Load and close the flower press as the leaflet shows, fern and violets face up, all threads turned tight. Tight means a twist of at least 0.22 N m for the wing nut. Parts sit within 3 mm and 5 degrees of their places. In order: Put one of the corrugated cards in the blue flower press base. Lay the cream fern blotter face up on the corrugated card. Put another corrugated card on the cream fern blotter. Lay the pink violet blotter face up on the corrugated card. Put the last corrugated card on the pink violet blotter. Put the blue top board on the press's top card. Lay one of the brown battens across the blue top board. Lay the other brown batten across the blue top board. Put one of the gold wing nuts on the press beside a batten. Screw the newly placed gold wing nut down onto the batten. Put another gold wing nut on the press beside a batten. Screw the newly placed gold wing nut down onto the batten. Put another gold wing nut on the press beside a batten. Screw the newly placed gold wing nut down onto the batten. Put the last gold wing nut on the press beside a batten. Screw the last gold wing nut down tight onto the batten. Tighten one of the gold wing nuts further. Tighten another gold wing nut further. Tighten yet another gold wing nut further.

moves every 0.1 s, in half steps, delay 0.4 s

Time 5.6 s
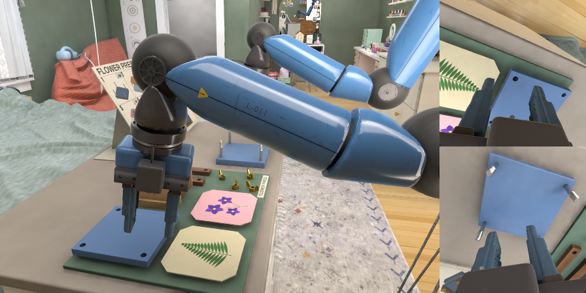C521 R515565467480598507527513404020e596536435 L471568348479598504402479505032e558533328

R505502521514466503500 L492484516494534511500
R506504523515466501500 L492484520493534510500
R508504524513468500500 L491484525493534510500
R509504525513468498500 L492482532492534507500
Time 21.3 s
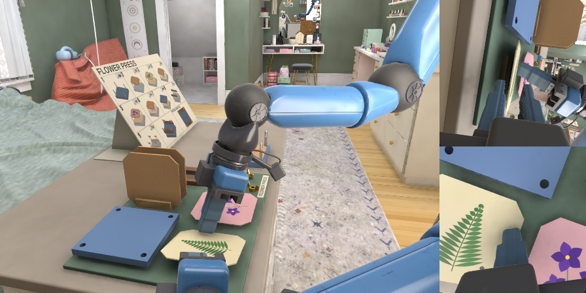C521 R490586371467594491473500596000e583530406 L488577337488536592510408538021e569537309

L495510527
L497508523
L499508520500500500479
L498506512
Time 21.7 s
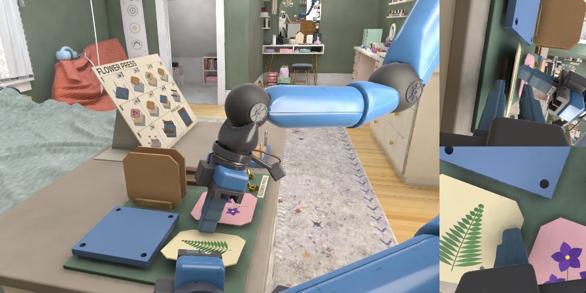C521 R490586371467594491473500596000e583530406 L487579342489536592510408538021e568537310

L498504508
hold
hold
hold
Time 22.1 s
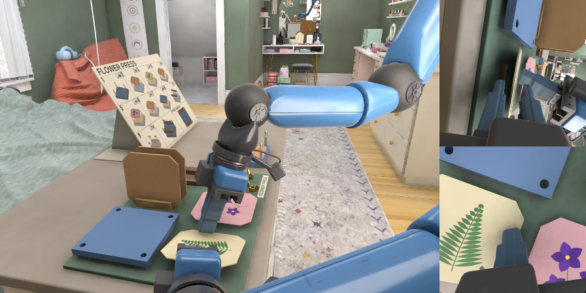C521 R490586371467594491473500596000e583530406 L487581346489536592510408537021e567537311

L500502500
hold
hold
R502496501
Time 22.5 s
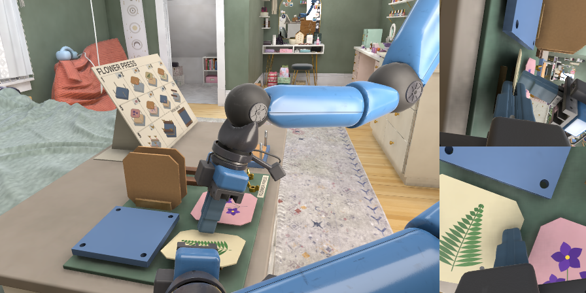C521 R490586371467594491473500596000e583530406 L487581347489536593510408537003e567537312

R503488504 L500502500
R503476508 L502498501
R501466512 L501490503
R502456513 L502480505
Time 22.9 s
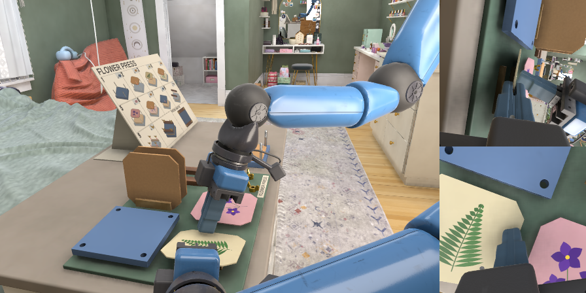C521 R490586371467594491473500596000e583530407 L486581347489535593509407536003e567537311

R504448514 L502470505
R502448513 L501464503
R502454510 L502466501
R502466505 L502474501
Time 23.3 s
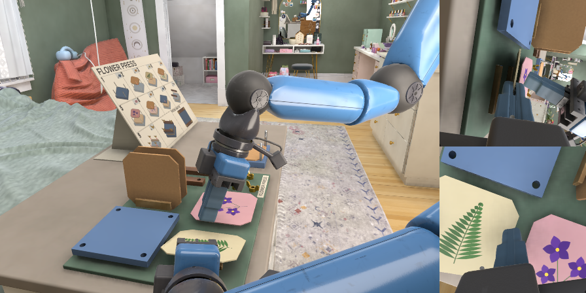C521 R491578374467594491473500596000e584531408 L487578348489536593510408537001e568537312

R503480504 L500484500
R501490503
hold
L500498500
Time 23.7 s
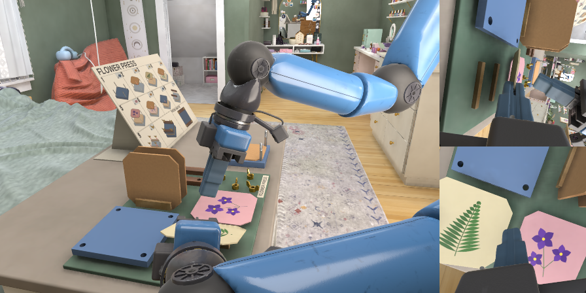C521 R491568376467594491473500596000e584531408 L487571348489537592510408538001e570538313

hold
R502500501 L501498503
R509498509 L503498511
R517496523499500502500 L508496524
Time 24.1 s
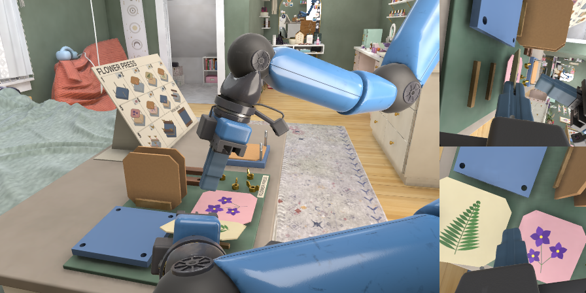C521 R491567376467594491473500596000e584531408 L487570348489536592510408538001e570538313

R532494542499502502500 L512490549497500501500
R548490559500504500500 L518484573
R558490574502504501500 L522482586497500501500
R564492579502504501500 L523482594497500501500
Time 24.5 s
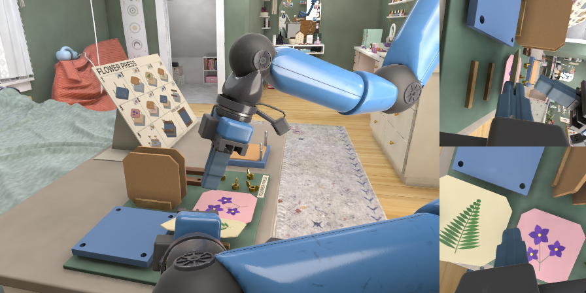C521 R493567378467594491473500596000e586532410 L487570351489536592510408538001e572538314

R565494582503504499500 L522480595497500501500
R565498582505504498500 L524480596497500501500
R565502582506504497500 L524482596497500501500
R565504582506504497500 L522482595497500501500
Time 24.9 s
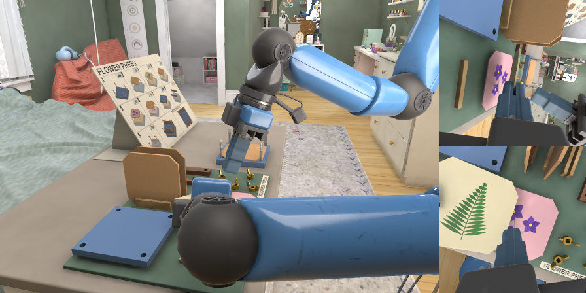C521 R506565394466594492476500597000e598538417 L492567370489539591511409540001e578540319

R565506582506504497500 L521482597
R564508584507504495500 L523482598499500502500
R564510584509504496500 L523482598
R567514583509504496500 L521484597497498501500
